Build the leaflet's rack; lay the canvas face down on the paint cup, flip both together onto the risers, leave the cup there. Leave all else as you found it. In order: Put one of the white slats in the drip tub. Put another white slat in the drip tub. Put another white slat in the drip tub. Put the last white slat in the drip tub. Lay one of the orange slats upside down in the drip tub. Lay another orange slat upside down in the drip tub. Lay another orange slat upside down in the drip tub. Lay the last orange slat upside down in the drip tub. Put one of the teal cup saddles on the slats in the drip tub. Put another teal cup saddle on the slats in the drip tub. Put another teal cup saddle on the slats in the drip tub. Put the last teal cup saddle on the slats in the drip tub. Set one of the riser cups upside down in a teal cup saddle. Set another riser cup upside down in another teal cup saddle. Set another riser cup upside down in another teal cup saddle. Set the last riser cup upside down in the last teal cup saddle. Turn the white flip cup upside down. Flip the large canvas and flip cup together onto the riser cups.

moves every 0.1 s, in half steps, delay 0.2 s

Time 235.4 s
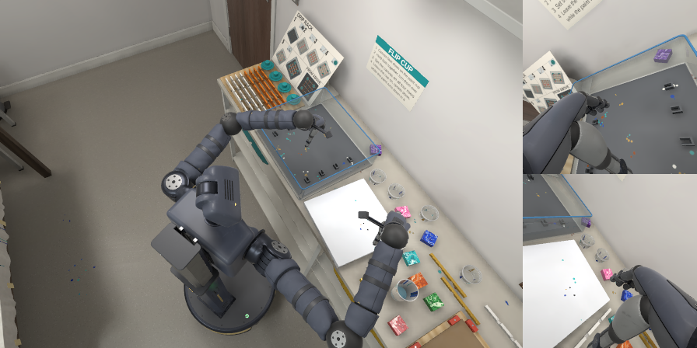C560 R608763342500600500562500578096t515488623i521606624m504606625r487607622l472604602e556738256 L560773451500600500438500422096t515512623i521394624m504394625r487393622l472396602e472754453

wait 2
Li501500500r500511501l500502501
Li502500500m501500500r500542494l502524507
Li502500500m502500500r502563467l506554496
Lr503550448l507561468
Lr502523457l505538455
Ll501510466
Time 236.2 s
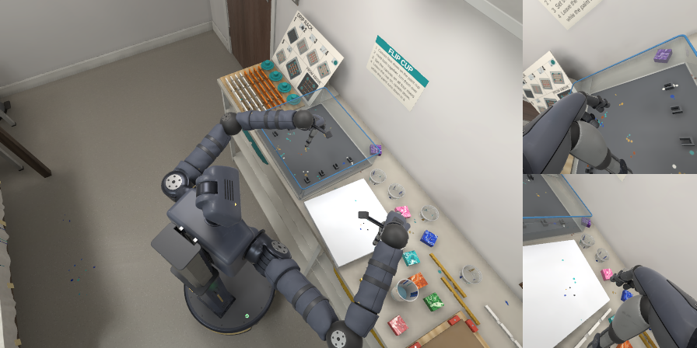C560 R608763342500600500562500578096t515488623i521606624m504606625r487607622l472604602e556738256 L560773451500600500438500422096t515512623i523395624m505394625r488438613l474424609e472754453

Ll500499484
Lr500500498
Lr500499496l501500496
Ri501500500r500489501l500498501
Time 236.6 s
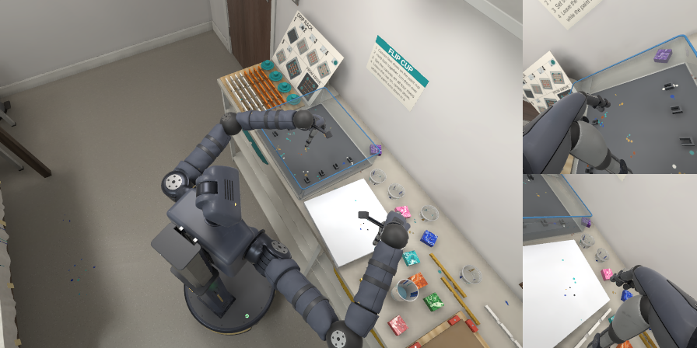C560 R608763342500600500562500578096t515488623i521606624m504606625r487607622l472604602e556738256 L560773451500600500438500422096t515512623i523394624m506394625r490461570l478461563e472754453

Ri502500500m501500500r500458494l502476507 Lr500500498
Ri502500500m502500500r502437467l506446496 Lr500500499
Rm502500500r503450448l507439468
Rl505462455
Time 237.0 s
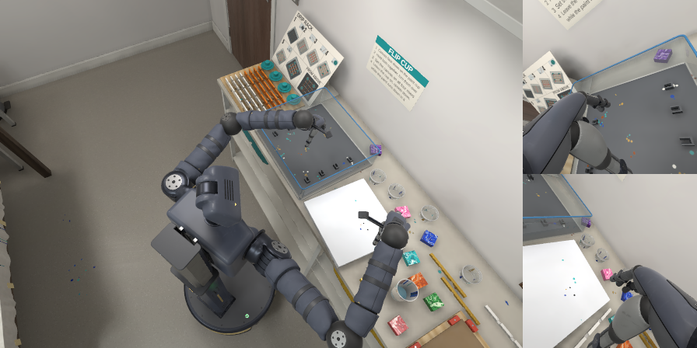C560 R608763342500600500562500578096t515488623i522605624m504606625r487590622l472597606e556738256 L560773451500600500438500422096t515512623i523394624m506394625r490460567l479461559e472754453

Rl501489465
Rl500500486
Rr500500495l501500495
R500494500l501501496 L500494500
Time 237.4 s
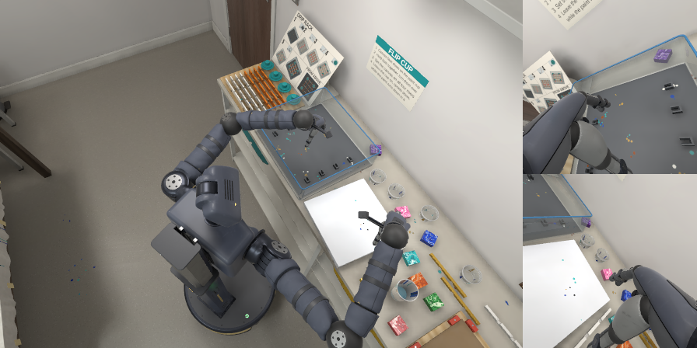C560 R608763342500600500562500578096t515488623i523606624m506606625r490540571l479538566e556738256 L560773451500600500438500422096t515512623i523394624m506394625r490460567l479461559e472754453

R500480500r500501497l500501497e500482500 L500480500e500482500
R500464500e500464500 L500464500e500464500
R498454499e500456500 L498452499e500454500
R498450499e502456501 L498450499e501454498
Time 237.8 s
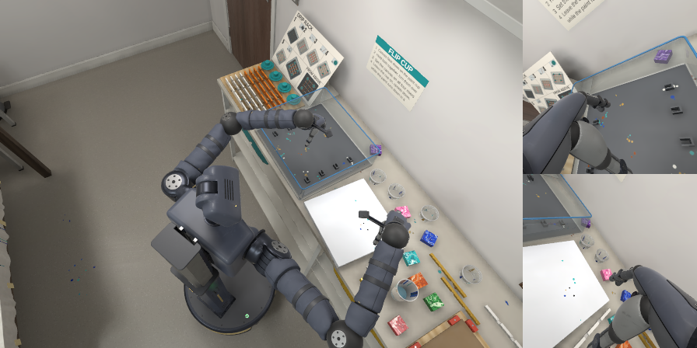C560 R608761342500600500562500578096t515488623i523606624m506606625r490540567l479539560e556736256 L560771451500600500438500422096t515512623i523394624m506394625r490460566l479461559e472752453

R500450500e502456501 L500452500e501454498
R499460502e500458500 L500462500e499460502
R499476502e498464496 L500476500e498470503
L499492502
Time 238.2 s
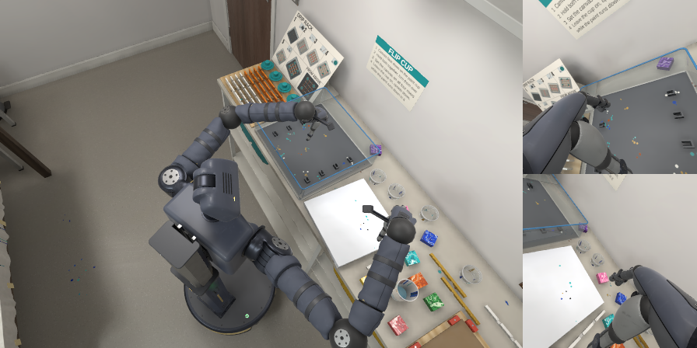C560 R608750342500600500562500578096t515488623i523606624m506606625r490541566l479539560e557727256 L560760451500600500438500422096t515512623i523394624m506394625r490460566l479461559e472741453

hold
hold
hold
hold
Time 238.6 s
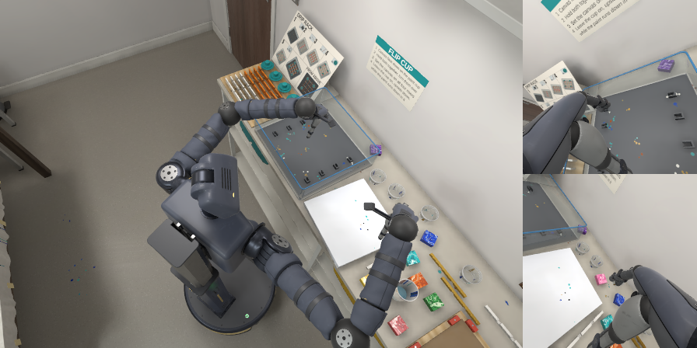C560 R608747342500600500562500578096t515488623i523606624m506606625r490541566l479539560e556722256 L560757451500600500438500422096t515512623i523394624m506394625r490460566l479461559e472738453

R496502500504502500500t500506501i500490501m500493500 L487502506504500498500t500494501i501510501m500507500
R492508502511504502500t500512501i500485501m500488500 L469510516509500496500t500488501i501515501m500512500
R484516507520508505500t500512501i501487500m500488500 L444518531516498493500t500488501i500513500m500512500
R478524513530512509500t500513500i501489500m500488500 L419524542522498490500t500487500i500511500m500512500
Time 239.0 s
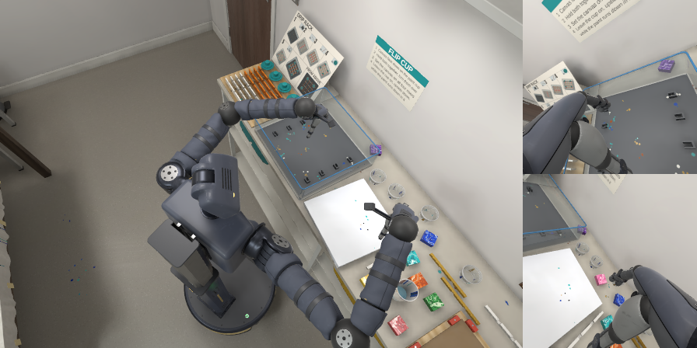C560 R608748342500600501563499578096t515489623i523603625m506605625r490541566l479539560e556722255 L559757452501600501438501422096t515511623i523397625m506395625r490460566l479461559e471738454

R478532524539510512500t500512500i500488500m500488500 L393526550524500491500t500488500i500512500m500512500e392526556
R482540538545506518500t500513500i500487500m500488500 L379526551522502495500t500487500i500513500m500512500e373526552
R491546553546500525500t500512500i500488500m500488500 L372522547514504499500t500488500i500512500m500512500e367520539
R501548568544494529500t500511500i500488500m500488500 L368518542508504502500t500489500i500512500m500512500
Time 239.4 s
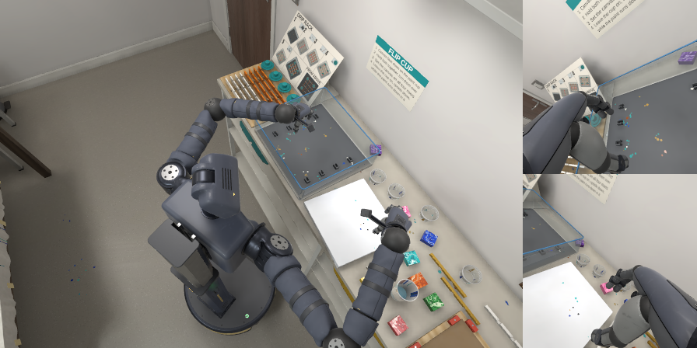C560 R604753346494597523568487572066t515506624i524585625m506588625r490541566l479539560e550727250 L542762461507598517439517423066t515494624i524415625m506412625r490460566l479461559e453744465

R512546582538490530500t500510500i500488500m500488500 L365510538502504504500t500490500i500512500m500512500
R516542589534484530500t500509500i500495500m500488500 L364506532499504506500t500491500i500512500m500512500
R518538595525480529500t500510500i500495500m500495500 L362504527495504509500t500490500i500505500m500512500e356504483
R519532596517480526500t500503500i500497500m500495500 L362502524490504508500t500490500i500504500m500505500e352498467
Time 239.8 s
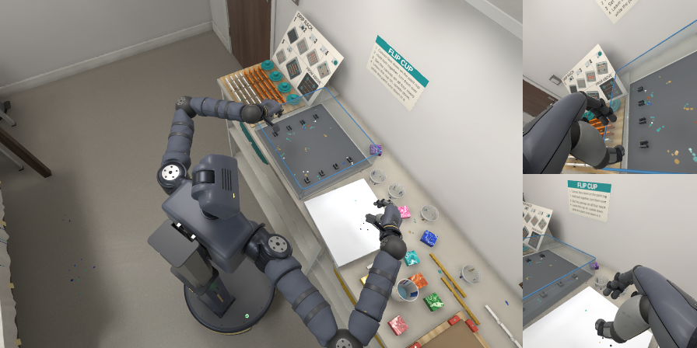C560 R603763361473581552570479568036t515520624i524569625m506573625r490541566l479539560e558738252 L513766470508597524437524426036t515480624i524431625m506427625r490460566l479461559e422749471

R517524596504482524500t500504500m500497500 L361502521489504507500t500496500i500502500m500504500
R512516593494482517500t500503499i500498499m500498499r500500499 L359506518490504505500t500496500
R504506579482488510500t501511497i499495498m500495498r500500498l500500498 L359508518492504502500t500498499i500503499m500503499
R493496561473496502500t500502500i500499500m500498500r500499500l501500500 L359510518491502499500t501492498i499505499m500505498r500500498l500500499
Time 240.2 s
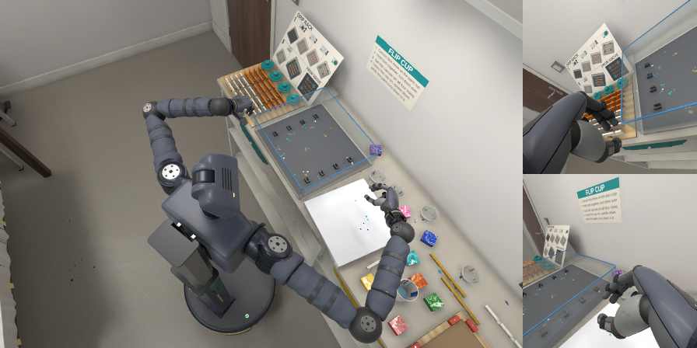C560 R606769383449566556563484576022t515527625i524564625m506565626r490541566l479539560e577750268 L482767475504598519434517427017t515470625i524438626m506437626r490460566l479461559e389750463

R483484539466504494500t500506499i499497500m500496499r500500499l501500499 L357512517494500494500t500499500i499500500m501500500r500500499l500500501
R476478521462510486500t501511497i499494499m500494498r500500497l501500498 L360516516499498490500i500498501l500500501e380492342
R474476505462516482500t500497501i500502501m500502501r500500501l500500501 L372522514506496487500m500498501r500500501e409496340
R474478496467516480500e510476527 L393526515508496484500e440502359
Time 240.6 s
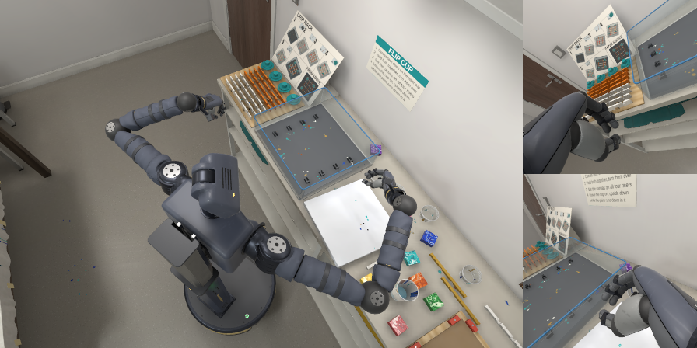C560 R605769397445573540559501580013t515533623i523561625m506561625r490540566l479539559e587756286 L451769479505599514432514428008t516465623i523442625m506441624r490460565l479461559e357749438

R481486496476512486500r500500502l500500502 L423522512506496487500e466506400
R489492498485508491500 L453514509505496491500
R496498500 L480506506
R500498500498500499500 L496502502
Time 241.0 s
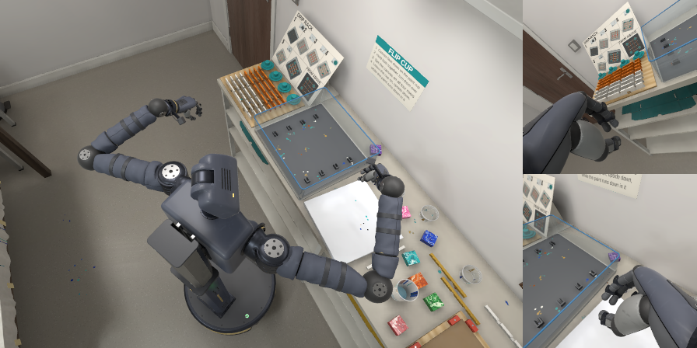C560 R600765396459587526569511572016t515531624i523563626m506563625r490540566l479539560e589752293 L428774482516597518436524427013t515467624i524439626m506439625r490460566l479461560e342749408

hold
R500500500
hold
B498500506
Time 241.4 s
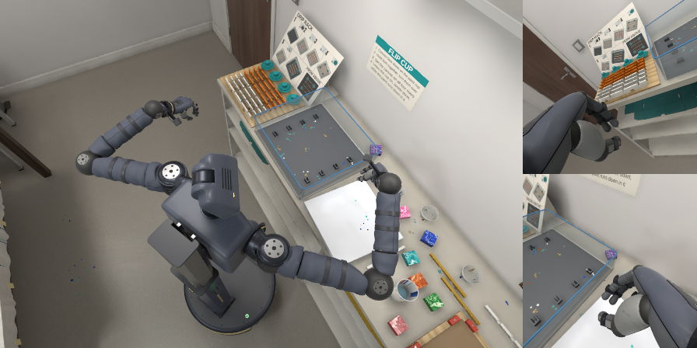C560 R600765396461589523570512570018t515530624i523563626m506563626r490540566l479539560e590751294 L426775482517597520437526427013t515467624i524439626m506439625r490460566l479461560e342750405

B496500517
B493500531
R496498500 L494500499 B490500542
R496498502 B487499552
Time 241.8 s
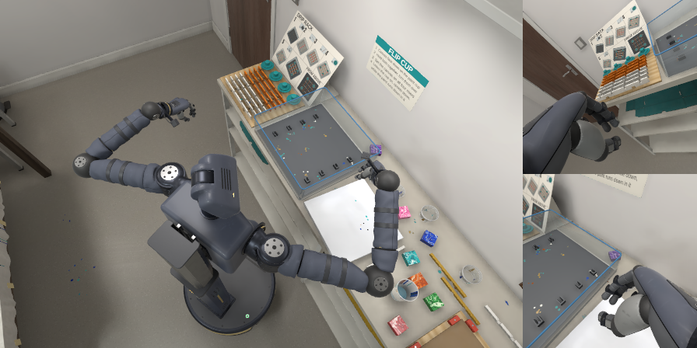C560 R597765400460589522567512573018t515530624i523563626m506563626r490540566l479539560e590751296 L420775480516597520440526424013t515467624i524439626m506439625r490460566l479461560e340750402

L497498498 B485499561
B483499567
R498500499 B482499571
B482499574
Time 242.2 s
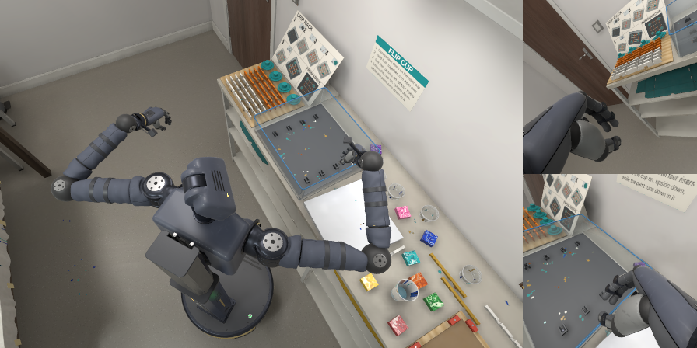C560 R581765418457589515554512583018t515530624i523563626m506563626r490540566l479539560e592751313 L393775467512597522453526415013t515467624i524439626m506439625r490460566l479461560e328750378

L498500499 B482499576
B482499574
B482499571
B483499566
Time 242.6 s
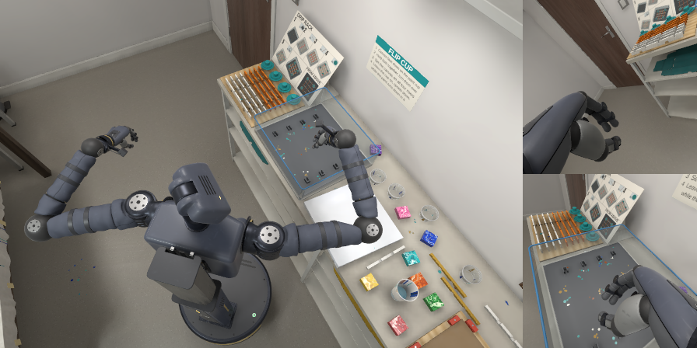C560 R555765438454589505534512593018t515530624i523563626m506563626r490540566l479539560e590751338 L361775443507597525474526407013t515467624i524439626m506439625r490460566l479461560e319750342

B485499559
B488499549
R503500502 L503500502 B491499539
B493500528
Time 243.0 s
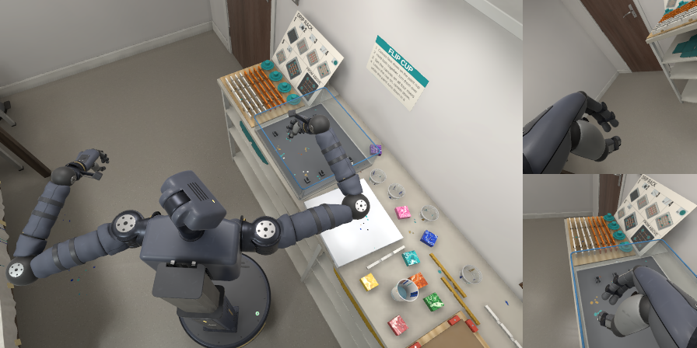C560 R530765449454589496515512598018t515530624i523563626m506563626r490540566l479539560e584751359 L339775416502597526493526404013t515467624i524439626m506439625r490460566l479461560e317750307

L502500504 B496500515
R504500498 L502500504 B500500505
B508500500
B519500499
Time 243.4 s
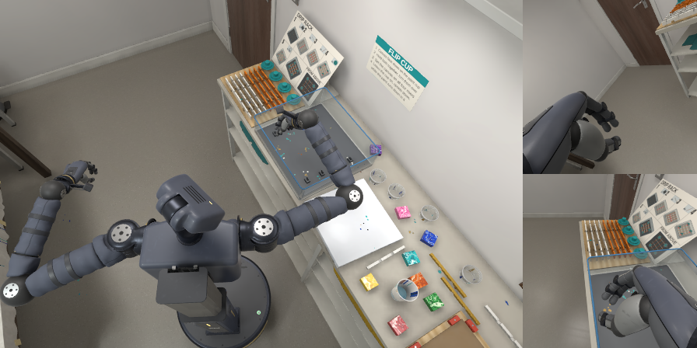C560 R521765452455589493508512599018t515530624i523563626m506563626r490540566l479539560e580751368 L332775406500597526500526403013t515467624i524439626m506439625r490460566l479461560e319750292

L500502504 B530500498
B539500498
B547500498
B554500498
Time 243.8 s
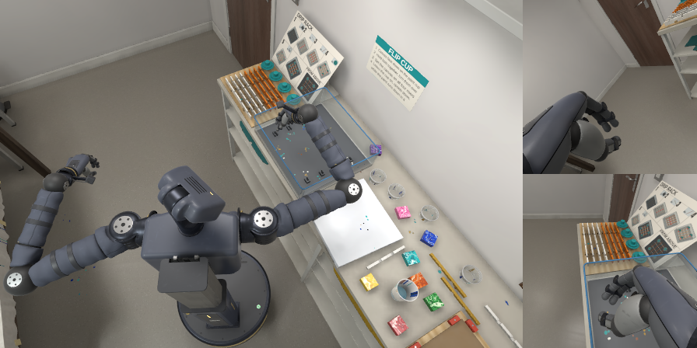C560 R522765461455589493508512599018t515530624i523563626m506563626r490540566l479539560e580751375 L332775416500597526499526403013t515467624i524439626m506439625r490460566l479461560e318750300

B560500498
B564500498
B565500498
B565500498
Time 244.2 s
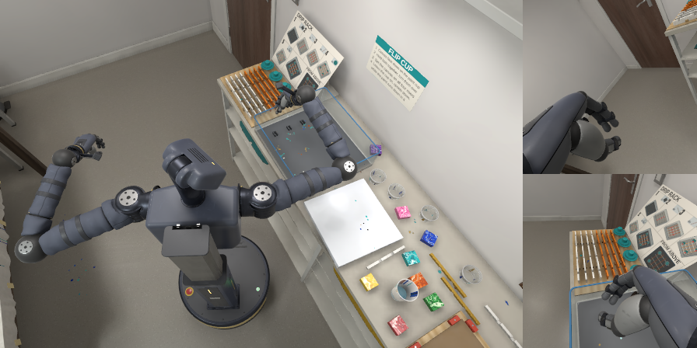C560 R522765486455589493509512599018t515530624i523563626m506563626r490540566l479539560e579751398 L332775441500597526499526403013t515467624i524439626m506439625r490460566l479461560e318750325

B563500498
B559499498
B553499498
B546500500
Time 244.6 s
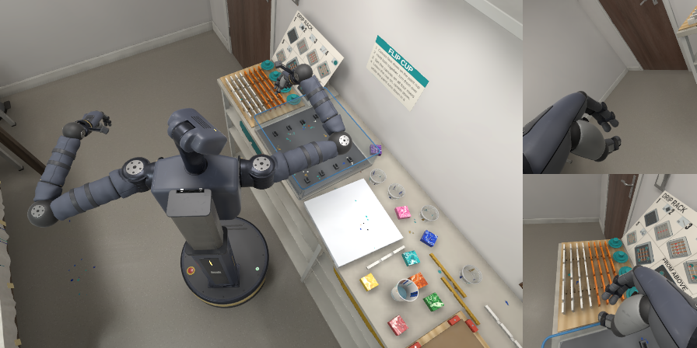C560 R522765514455589493509512599018t515530624i523563626m506563626r490540566l479539560e579751426 L332775471501597526498526403013t515467624i524439626m506439625r490460566l479461560e317750354

B538500501
B528500499
B517500499
B507500499
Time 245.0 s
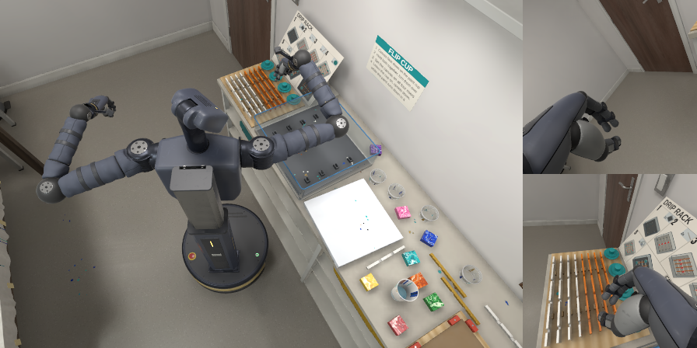C560 R522765534455589493510513599018t515530624i523563626m506563626r490540566l479539560e579751446 L332775491501597525498525403013t515467624i524439626m506439625r490460566l479461560e316750376

B501500495
B499500487
B500500477
L502500504 B500500468
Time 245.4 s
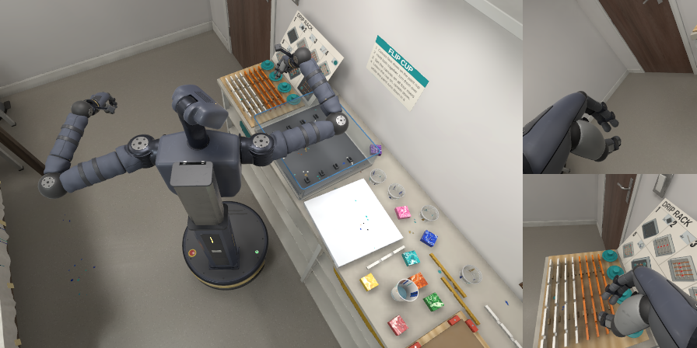C560 R523765535455589494511512599018t515530624i523563626m506563626r490540566l479539560e579751450 L333775494501597526497526403013t515467624i524439626m506439625r490460566l479461560e316750381

R503502502 B500500460
B500500452
R502498497 L501498498 B500500445
B500500439
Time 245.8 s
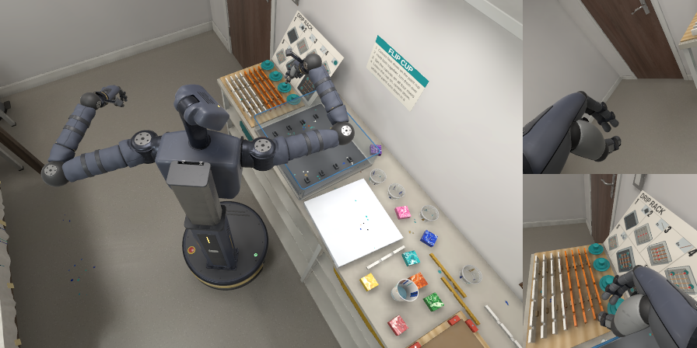C560 R537765527454589499521512597018t515530624i523563626m506563626r490540566l479539560e583751438 L344775506504597525487526404013t515467624i524439626m506439625r490460566l479461560e315750393

L502500501 B500500434
B500500430
R501500498 B500500426
B500500422
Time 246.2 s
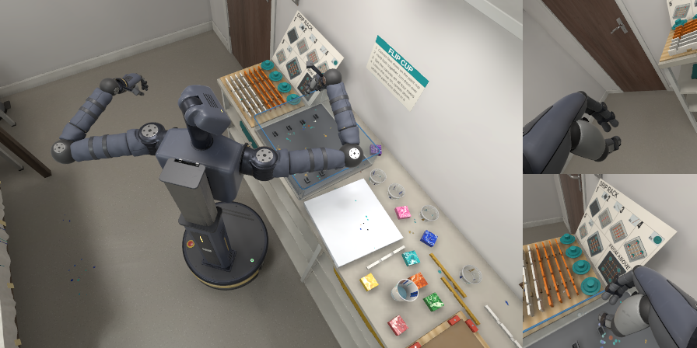C560 R560765506455589507539512591018t515530624i523563626m506563626r490540566l479539560e587751412 L366775524508597524468526409013t515467624i524439626m506439625r490460566l479461560e316749418

B500500420
B500500420
L500500500 B499500421
B499500422
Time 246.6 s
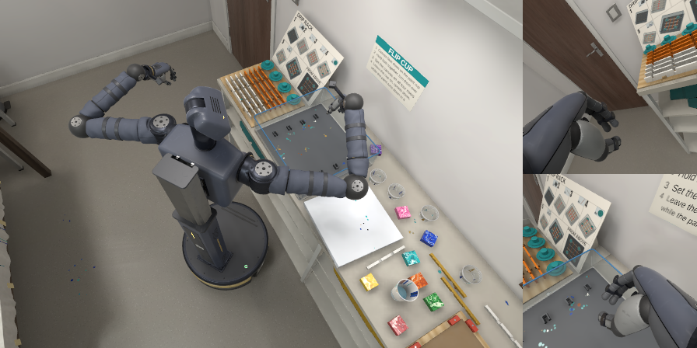C560 R582765476458589518560512579018t515530624i523563626m506563626r490540566l479539560e586751378 L398775539514597521447526419013t515467624i524439626m506439625r490460566l479461560e323749448

B500500424
B500500428
B500500433
B500500438
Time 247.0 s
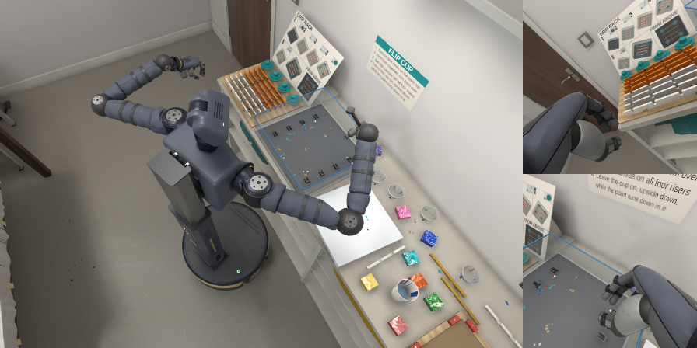C560 R595765441463589528577512563018t515530624i523563626m506563626r490540566l479539560e576751345 L432775547519597518430526434013t515467624i524439626m506439625r490460566l479461560e338749476

B500500444
B500500451
R499500502 B500500459
B500500467
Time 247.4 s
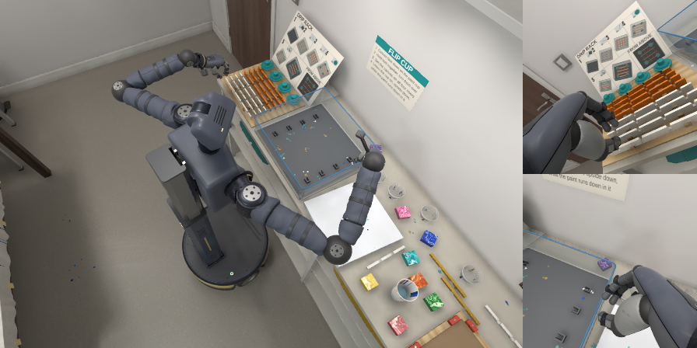C560 R600765413469589534587512547018t515530624i523563626m506563626r490540566l479539560e562751321 L459775547522597514419526448013t515467624i524439626m506439625r490460566l479461560e354749496

L497500501 B500500476
R499500502 B500500485
R500500504 L497500501 B500500494
hold
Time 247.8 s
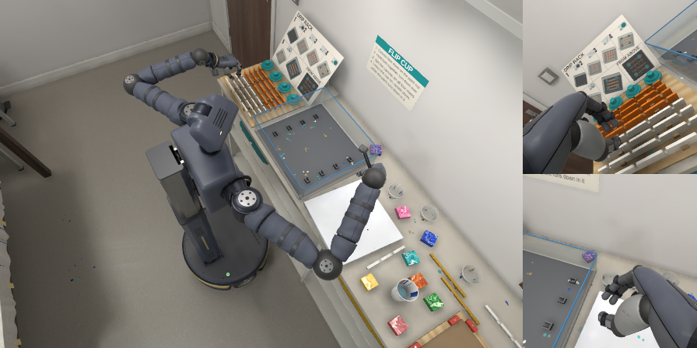C560 R601765399472589537591512539018t515530624i523563626m506563626r490540566l479539560e553751309 L472775545523597512414526456013t515467624i524439626m506439625r490460566l479461560e365749505

hold
hold
hold
L500512500
L500526500
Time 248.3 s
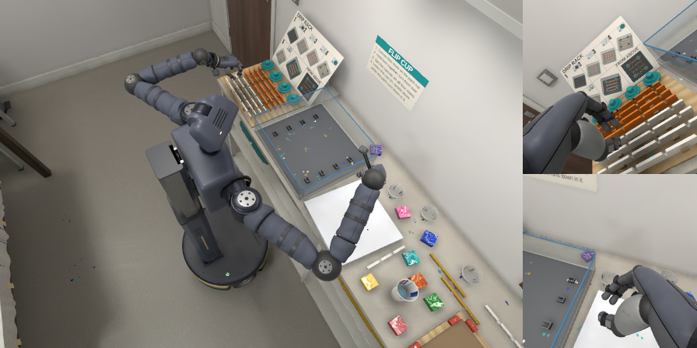C560 R601765399473589537591512539018t515530624i523563626m506563626r490540566l479539560e553751308 L473775545523597512414526456013t515467624i524439626m506439625r490460566l479461560e366749505

L498548499
L498566499
L498578499
L498582499e497504498
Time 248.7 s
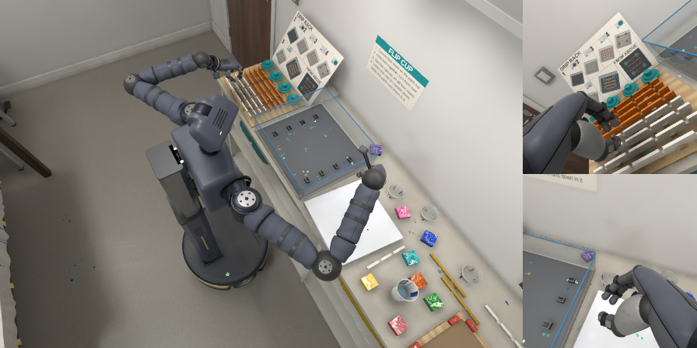C560 R601765399473589537591512539018t515530624i523563626m506563626r490540566l479539560e553751308 L473781545523597512414526456013t515467624i524439626m506439625r490460566l479461560e365749504

L499572497e499508502
L501556498e500506504
L500536500
L500520500
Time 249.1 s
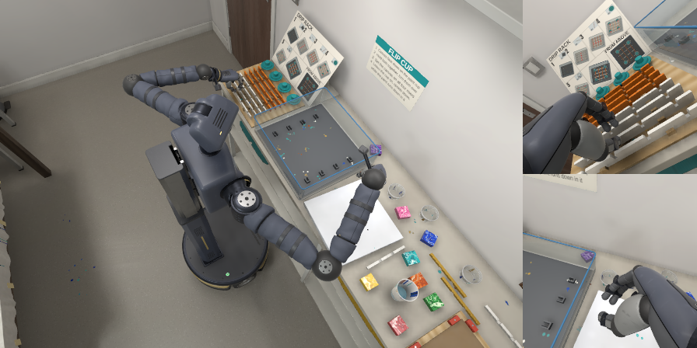C560 R601765399473589537591512539018t515530624i523563626m506563626r490540566l479539560e553751308 L472798545523597512414526456013t515467624i524439626m506439625r490460566l479461560e365749504

hold
L500502500
hold
hold
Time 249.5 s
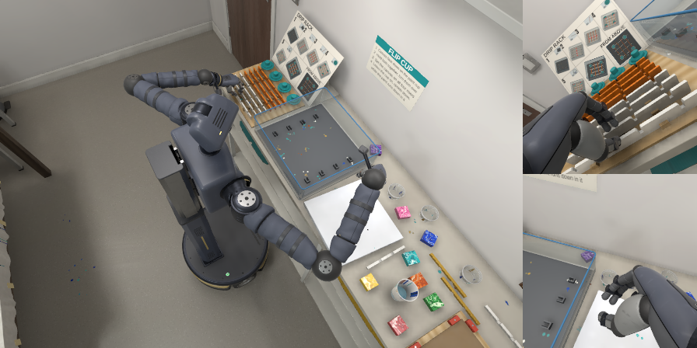C560 R601765399473589537591512539018t515530624i523563626m506563626r490540566l479539560e553751308 L472803545523597512414526456013t515467624i524439626m506439625r490460566l479461560e365750505

L499504502
L497510501
L497520501
L496526502
L498524503
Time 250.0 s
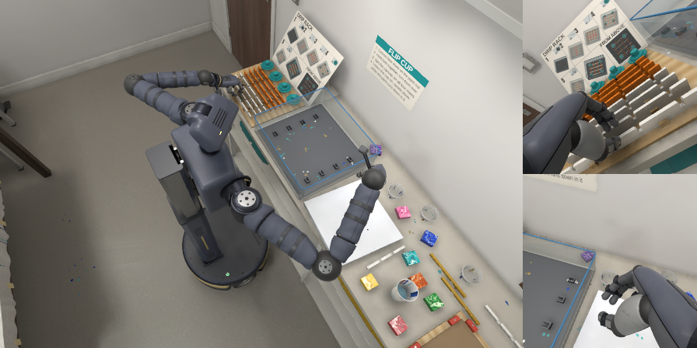C560 R601765399473589537591512539018t515530624i523563626m506563626r490540566l479539560e553751308 L472805545523597512414526456013t515467624i524439626m506439625r490460566l479461560e365750505

L499520502t500495500i500506500m500504500
L500514500m500505500
L498508499t500495500i500507499m500505500
Lt500495500i500506499m500505500
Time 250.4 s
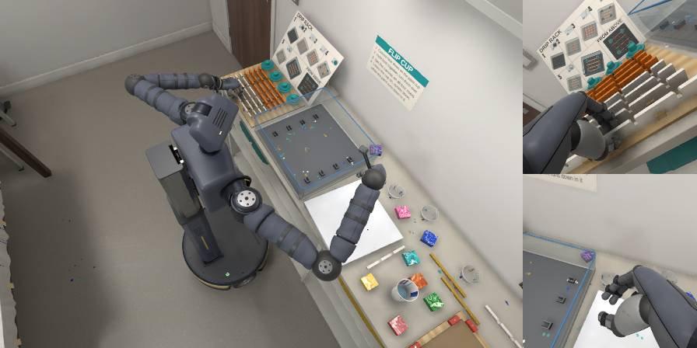C560 R601765399473589537591512539018t515530624i523563626m506563626r490540566l479539560e553751308 L472810545523597512414526456009t515465624i524442626m506441625r490460566l479461560e366750506

Lt500501500i500502500m500505500
L500502500t500497499i499503499m500501499
Lt500492497i498505498m500502498r500499498l500500498
Lt501487496i498506497m500504497r500500497l501500497
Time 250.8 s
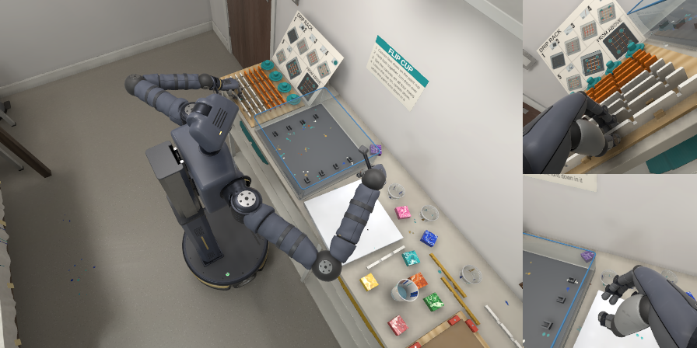C560 R601765399473589537591512539018t515530624i523563626m506563626r490540566l479539560e553751308 L472811545523597512414526456004t515464625i524445626m506445626r490460566l479461560e366751506

Lr500500497
Lr500500497l501499497
Lm499505497r500500497
Lr500500497l500500498
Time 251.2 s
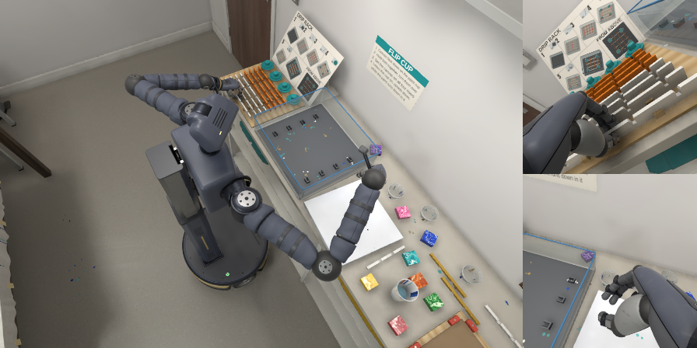C560 R601765399473589537591512539018t515530624i523563626m506563626r490540566l479539560e553751308 L472811545523597512414526456002t515462624i524445626m507445625r490460563l479461557e366751506

L500494500i499507498r500500497l500500498
L500486500
L503470499m500505498r500499497l500499498
L506452501e498494496
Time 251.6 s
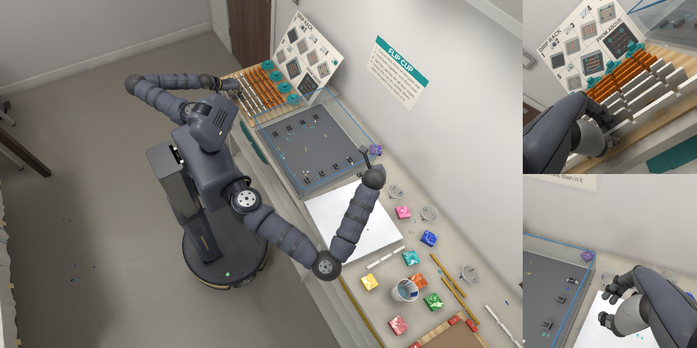C560 R601765399473589537591512539018t515530624i523563626m506563626r490540566l479539560e553751308 L472810545523597512414526456002t515462624i524446626m506445625r490460560l479460554e366750506

Re500498500 L522436506e508500510
L540428510r500499499l500499498e519504530
Re502504501 L563430515e541508555
L582434519
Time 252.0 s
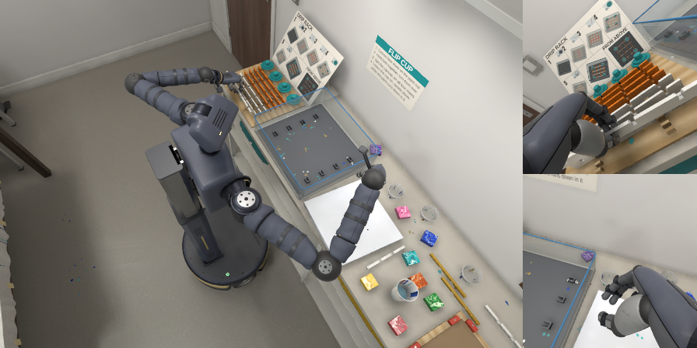C560 R601765399473589537591512539018t515530624i523563626m506563626r490540566l479539560e553751308 L475799546523597512414526456002t515462624i524446626m506445625r490459558l478459552e366749506

L590440517r499499499
L593442512
L596452495
L597466474501500503500
